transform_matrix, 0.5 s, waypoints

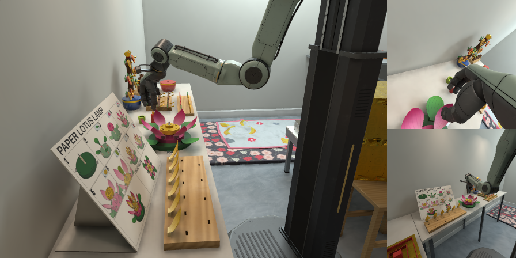R 523 -317 143, -2 1 -100, 32 -95 -1, 50, tips 20 21 149, 31 90 150, 8 90 150, -14 49 80. Base. Camera 572 877 517, -18 -91 -38, -98 20 0
matrix: 0.948 0.318 -0.021 0.523 0.318 -0.948 0.008 -0.317 -0.017 -0.014 -1.000 0.143; gripper: 0.050; thumb: 0.020 0.021 0.149; index: 0.031 0.090 0.150; middle: 0.008 0.090 0.150; ring: -0.014 0.049 0.080
base: 0.000 0.000 0.000

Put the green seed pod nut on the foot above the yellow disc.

matrix: 0.923 0.384 -0.004 0.562 0.384 -0.923 0.002 -0.460 -0.003 -0.004 -1.000 0.080; gripper: 0.045; thumb: 0.020 0.024 0.149; index: 0.031 0.088 0.150; middle: 0.008 0.088 0.150; ring: -0.013 0.049 0.080
